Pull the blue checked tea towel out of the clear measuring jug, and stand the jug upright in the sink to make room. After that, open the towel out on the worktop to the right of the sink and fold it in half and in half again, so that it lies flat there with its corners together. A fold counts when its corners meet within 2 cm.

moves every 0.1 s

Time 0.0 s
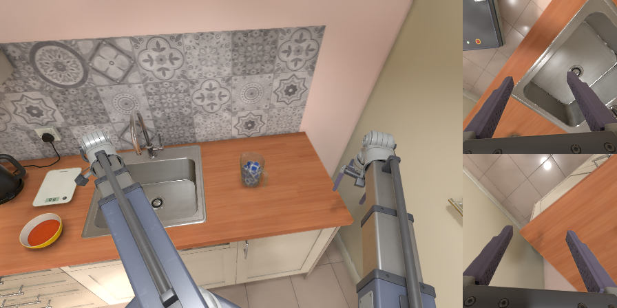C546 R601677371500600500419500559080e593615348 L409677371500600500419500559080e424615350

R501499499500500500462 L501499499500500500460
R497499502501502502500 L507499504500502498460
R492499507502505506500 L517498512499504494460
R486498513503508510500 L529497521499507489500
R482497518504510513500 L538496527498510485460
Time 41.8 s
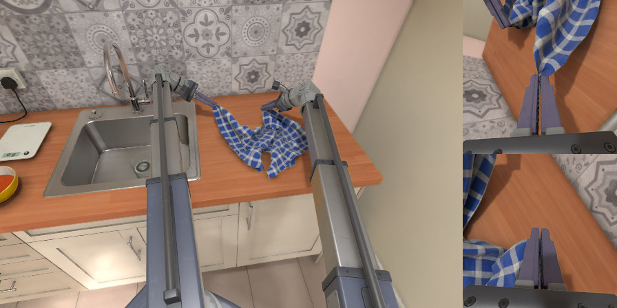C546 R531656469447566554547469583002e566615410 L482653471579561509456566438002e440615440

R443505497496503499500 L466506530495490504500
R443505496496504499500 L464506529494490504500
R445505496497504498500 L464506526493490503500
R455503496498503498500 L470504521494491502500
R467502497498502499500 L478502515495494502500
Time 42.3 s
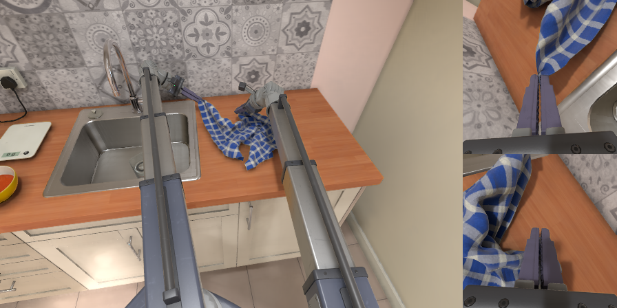C546 R505659468452570553551473582002e538615409 L466656485574566514464556425002e428615450

R484499498 L490500507497497502500
R495498499
L500497499
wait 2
R500498499
L500497499500500500500
R499498499
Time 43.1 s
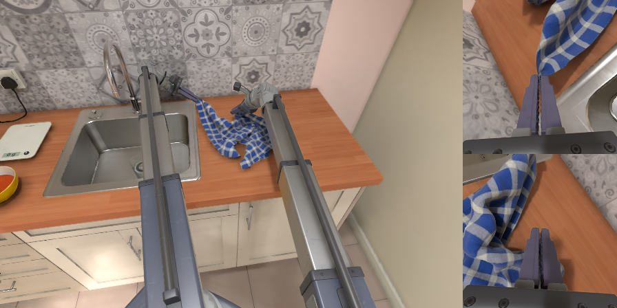C546 R502659468453571553551473582002e534615410 L464657486573567514465554424002e425615453

hold
hold
L501498499
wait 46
R500498499500500500540
R500498499500500500540
R500498499500500500540
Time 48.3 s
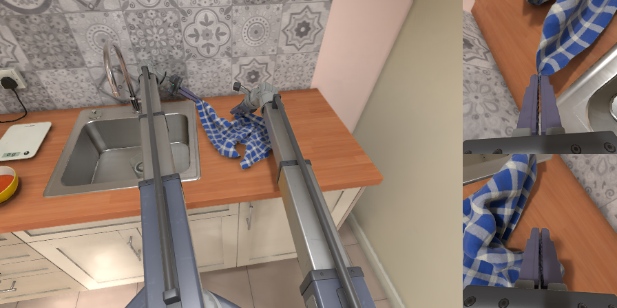C546 R502659468453571553551473582002e534615410 L464657486573567514465554424002e426615453

R501498499500500500540
R501498499500500500540
R501498499500500500539
hold
hold
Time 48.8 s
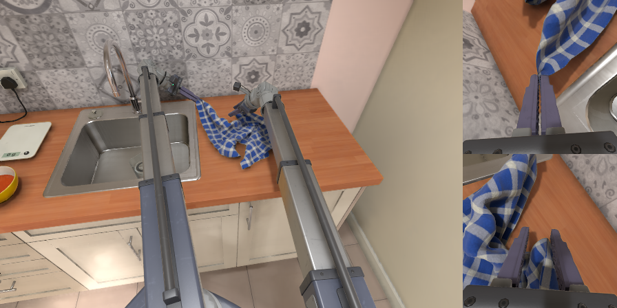C546 R502659468453571552551474582036e534615410 L464657486573567514465554424002e426615453

hold
hold
hold
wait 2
R501494497500498504500
R501489495500495509500
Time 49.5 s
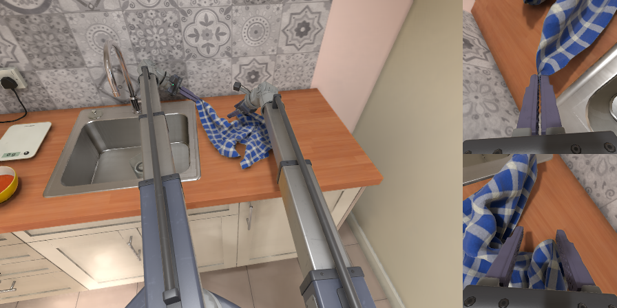C546 R502659468451570552551474582048e535615410 L464657486573567514465554424002e426615453

R502484492499492513500
R502482489499490514500
R503480483500487514500
R505481478501484512506
R506484471503483508500
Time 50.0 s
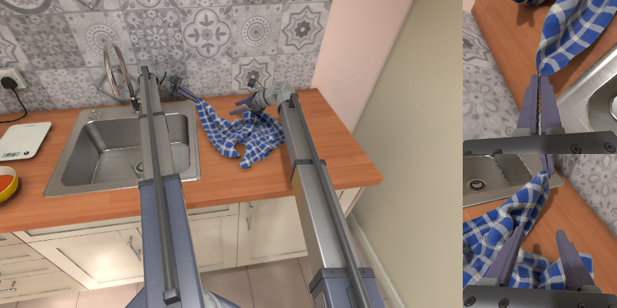C546 R503651461428557539538485591048e548615411 L464657486573567514465554424002e425615453

R506488466505482504500
R506492463507482501500
R507494462507481500500
R508496462507481500500
R507497461507481499500
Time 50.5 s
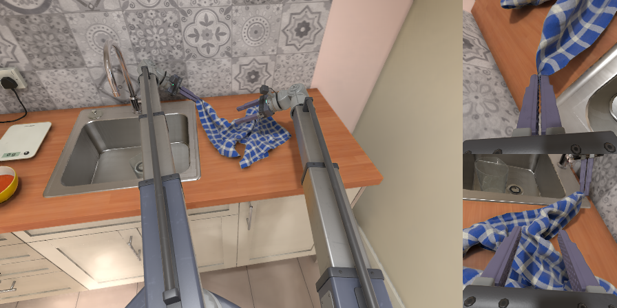C546 R507647443417552520508476597054e557615405 L464657486573567514465554424002e425615453

R507498461508482499500
R507499461508482499500
R508501462507482498500
R508504462506481497500
R507506463506481496500
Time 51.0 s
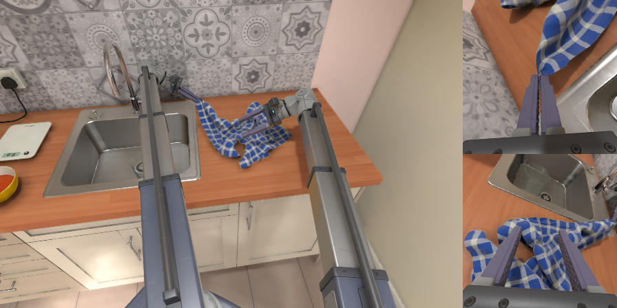C546 R510648424415553500477464590054e561615399 L464657486573567514465554424002e425615453

R506508465505482495500
R505512468502482493500
R505515472500483491500
R504518477498484488500
R504519481497486486500
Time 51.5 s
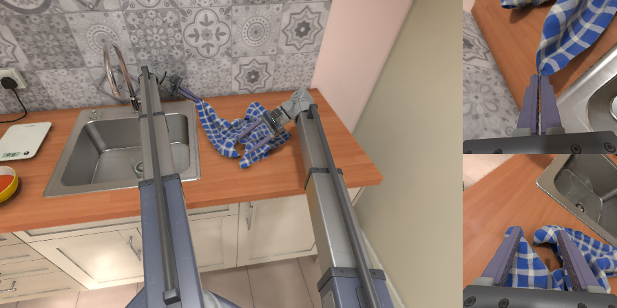C546 R513655409427564477446466577054e557615398 L464657486573567514465554424002e425615453

R503519485497488485500
R503517487497489485500
R503514489498491487500
R502510492499493490500
hold
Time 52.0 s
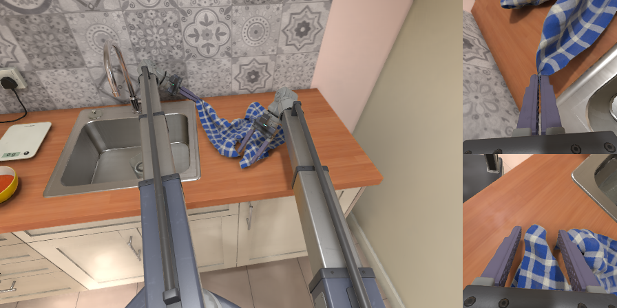C546 R514664403449578463427484567054e546615401 L464657486573567514465554424002e426615453

R501501498500499498500
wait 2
R500498499
hold
R500499499
R500502499500499497500
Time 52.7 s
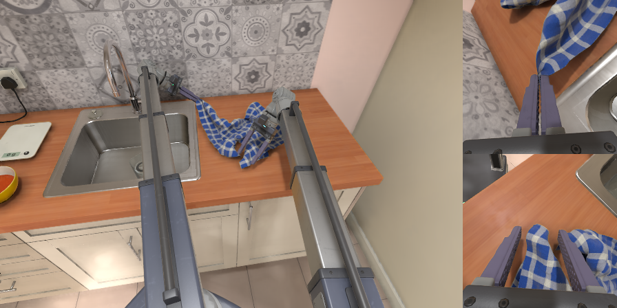C546 R514664403451579463427486566054e545615401 L464657486573567514465554424002e425615453

R499507499501498493500
R498511499503499490500
R499514499506499488500
R501515499507499487500
R501513499507499487500
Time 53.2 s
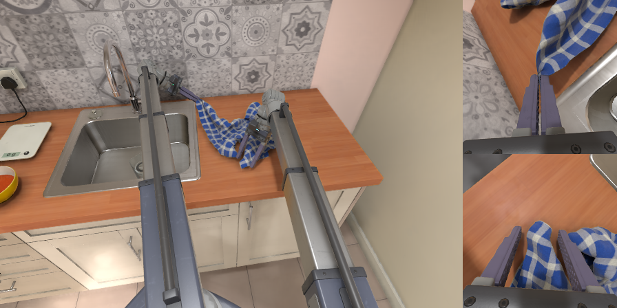C546 R513670403466588467423494564054e536615398 L464657486573567514465554424002e425615453

R501510499505499489500
R500506499504499492500
hold
R501500500501500498500
hold
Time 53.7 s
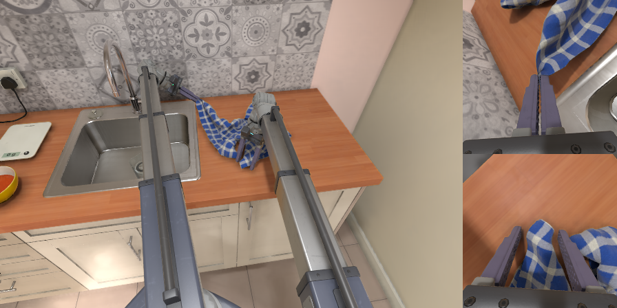C546 R514673403478593472422500563054e530615395 L464657486573567514465554424002e426615453

R501499499500500500460
R500499499500500500460
R500499499500500500460
hold
R502499498500500500460
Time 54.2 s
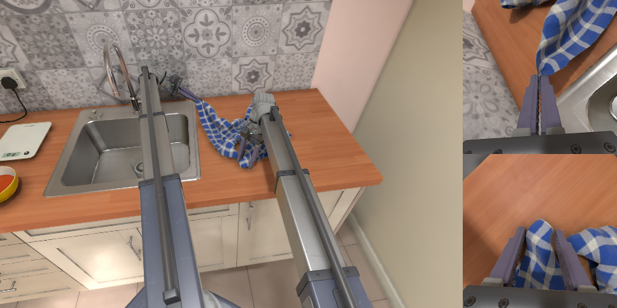C546 R513673403478594473422500563043e530615395 L464657486573567514465554424002e426615453

R502499498500500500461
hold
hold
hold
hold
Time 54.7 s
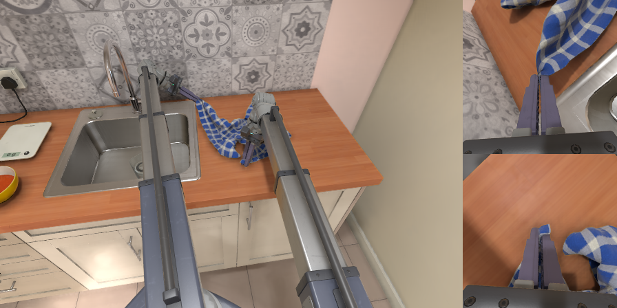C546 R514673403478594473422500563003e530615395 L464657486573567514465554424002e426615453

hold
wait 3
R505497498499498504500 L500497497504502500500
R509494497500497508500 L500496495509504500500
R513492497501496512500 L500494492514506501500
R514489497502496514500 L500493491517507502500
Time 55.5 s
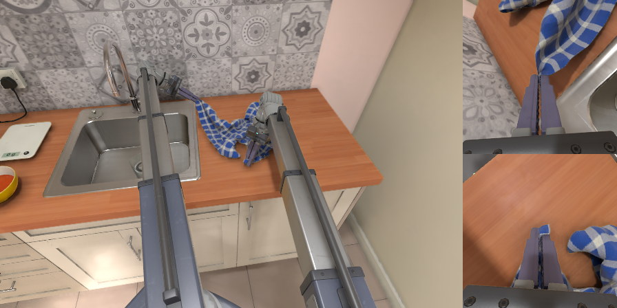C546 R516672403470591472420492560003e537615395 L463656484573566518461562432002e425615449

R515488497503496515500 L500493490518508502500
R515488497504496515500 L500494491518508503500
R514488497505496514500 L500494491518508504500
R514488497505496513500 L500494492518508504500
R514488497506496513500 L500494491518509504500
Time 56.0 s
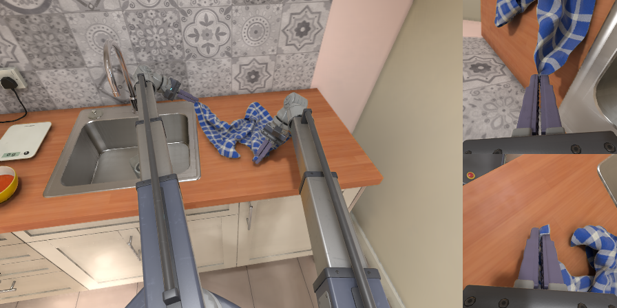C546 R523667402450583475421469553003e554615392 L463654480573563528449577461002e426615439

R514487498507496513500 L500494491518509505500
R514487498507496512500 L501494491518508505500
R514487497508496512500 L501493491518508505500
R514486497509495512500 L501493491518508505500
R515485497510495512500 L500493490517508506500
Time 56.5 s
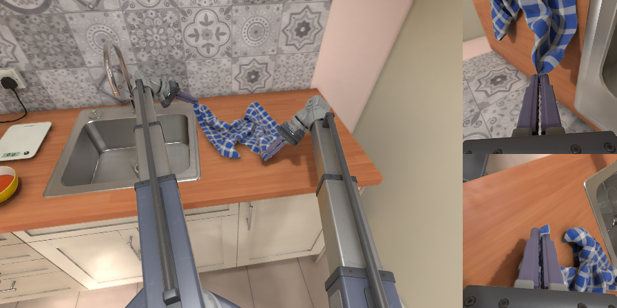C546 R531661401435574481427446541003e569615387 L463652476572559536438579494002e426615429

R516484497511495513500 L501493489517508506500
R517483496512494513500 L501492489517508505500
R518483496514493512500 L502491488517508505500
R518483496515493512500 L502491488516508504500
R518483496515494511500 L503490487514507503500
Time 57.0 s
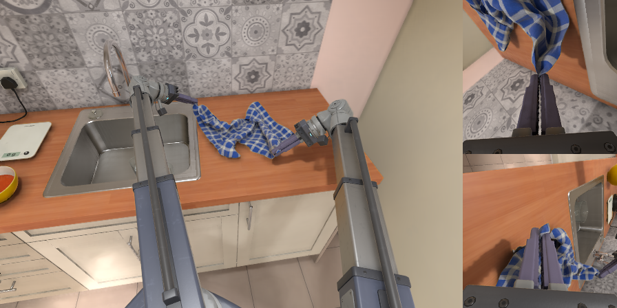C546 R539653400422561489438424519003e583615382 L464649471572554543433570525002e427615420

R518483496516494511500 L503490487513506502500
R518484496516494510500 L504490487511506501500
R518484496517494509500 L504489487510507500500
R518485496517495509500 L504489486508507499500
R518485496518495508500 L504489486507506498500
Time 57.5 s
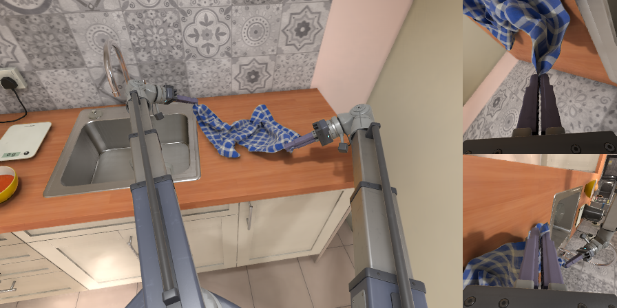C546 R548646398413549496451413490003e595615376 L465645465576547544436562545002e426615413

R519485495518495508500 L505488486507506497500
R519485495518495507500 L506487485507506497500
R519485495519496507500 L506486485506506496500
R519485495519496507500 L507486484505506495500
R520485495519497506500 L507485484505506495500
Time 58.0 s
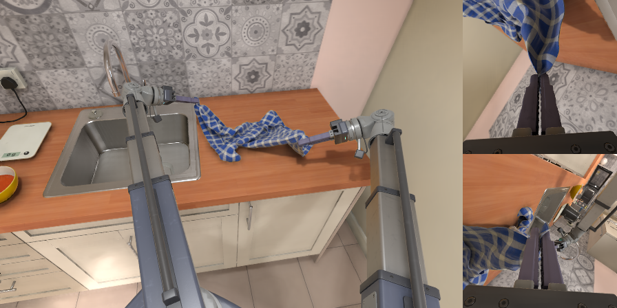C546 R557639396408538503464417458003e606615370 L468639458583538541444560558002e425615409

R520485495519497506500 L507485483505506495500
R521485495519498506500 L507485483504506494500
R521485495519498505500 L508484483504506494500
R521485495520498505500 L508484483504506494500
R520484496520498505500 L508484482504506494500
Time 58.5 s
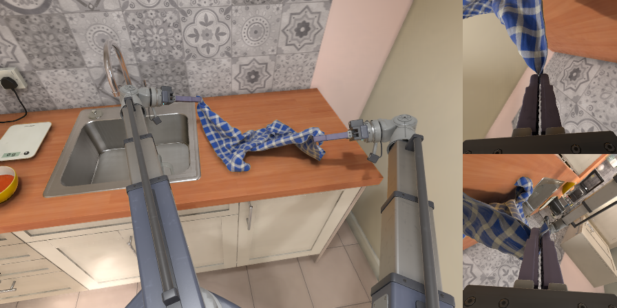C546 R567633394405528510472431434003e617615365 L471633450589528535455560566002e425615405

R521484496520499505500 L508484482504506494500
R521484496520500505500 L508483481504506493500
R523483495520501505500 L508482481504507493500
R522483495519501505500 L509482480505507493500
R523482496519502505500 L510481479505506493500
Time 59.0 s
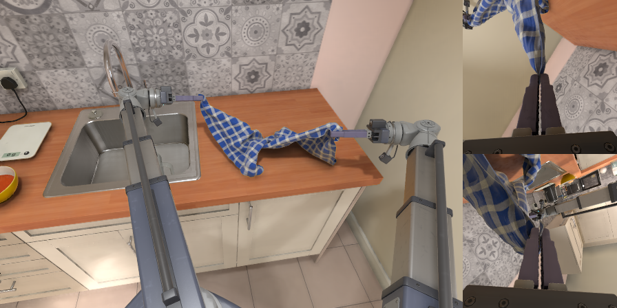C546 R578624393403515518477459412003e627615359 L475624440596515525471559576002e425615401

R524481496520502505500 L510480477505506492500
R526480496520503505500 L511479476505507492500
R528478496519504506500 L512477474506507491500
R531476496519505507500 L514475471506507490500
R533474495518505507500 L516473467507507489500
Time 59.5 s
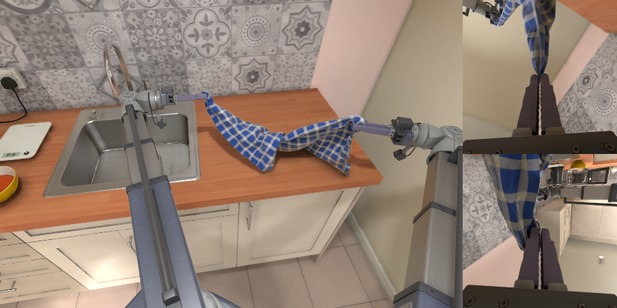C546 R592614391403499526474488404003e638615354 L481614428599499515488554583002e429615395

R539471494517506509500 L520471461510508488500
R543469492514507510500 L524470456512508488500
R545470491510507511500 L528470454513508488500
R543474491506505510500 L528473456513506489500
R528483493503503507500 L518483472509504493500
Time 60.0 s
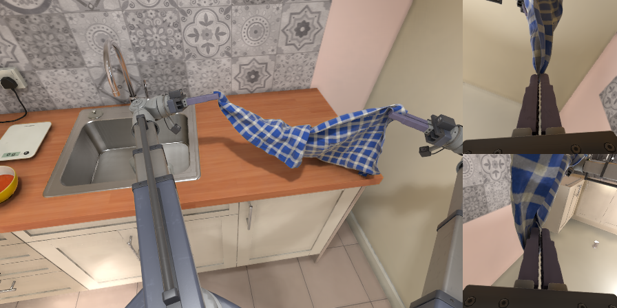C546 R613600388409477534464503407003e654615347 L493600407597477500508537593002e441615383

L507492488
R500497499
L499499500500500500500
hold
R508495498500500502500 L506495491502501498500
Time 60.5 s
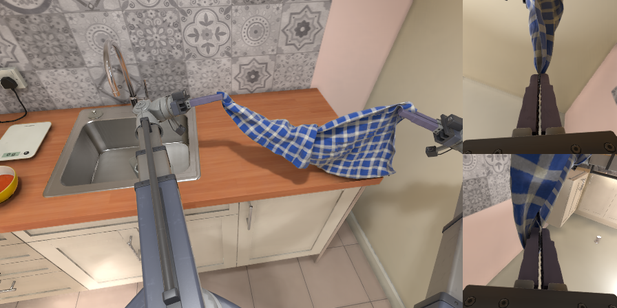C546 R616599387410474535463503407003e656615346 L495599404597474498511533594002e443615382

R524488494500501506500 L518487474507503494500
R539482489499502509500 L529481459511504491500
R545480487498502511500 L534479453512504490500
R545479487498501511500 L534480453512505490500
R544480487498500511500 L534481454511505490500
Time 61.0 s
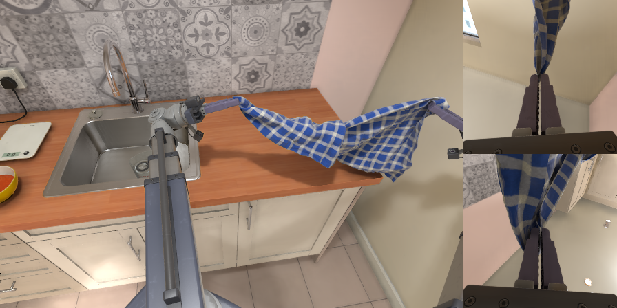C546 R633591383415463538461495408003e668615341 L508591386592462487520515597002e457615370

R544481487499500511500 L534481454509505490500
R543481487500500510500 L534482453508505490500
R543482487501500509500 L534483454507506490500
R543483487502501509500 L534483454506506490500
R539485488504502507500 L531485459504505491500
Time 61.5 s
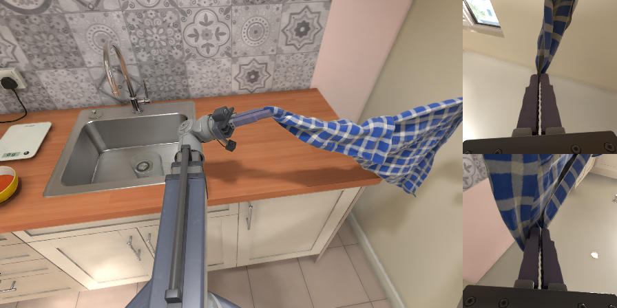C546 R655583377423449538463489408003e684615337 L526583363581449472531497595002e476615355

R532487491504503505500 L524488467503504493500
R532493493503503504500 L520492479502503496500
R529499494 L516497490
L512500498500501500500
R508505501500500501500 L508500501500500501500
